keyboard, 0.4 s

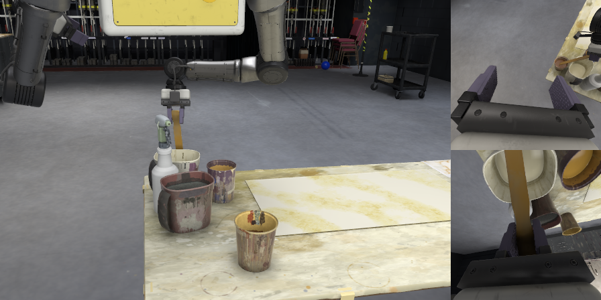R -163 374 1274, 1 94 -33, 100 0 2, 26. L -501 100 1379, 59 50 63, 52 36 -77, 94. Base. Camera 665, 1 35 94, 100 -2 0

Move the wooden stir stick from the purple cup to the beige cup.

R> a1 f39 w13 x26
